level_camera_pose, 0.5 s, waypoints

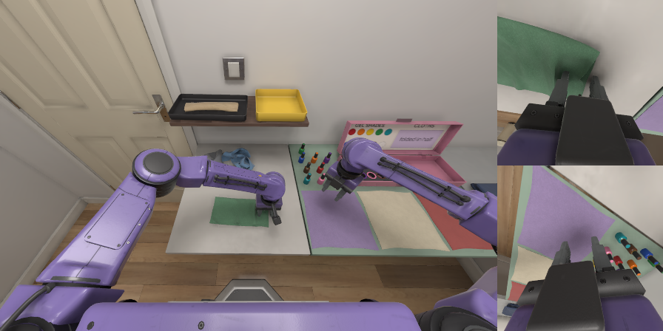R 310 536 320, 0 100 0, -64 0 76, 43. L 71 666 299, -4 100 0, 100 4 0, 42. Base. Head 0 50. Camera 679, 0 77 64, 100 0 0
R577634330500600500436500576043 L518666325496600500600504500042 B500500500 E500500

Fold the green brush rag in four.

L517667325496600500600504500034
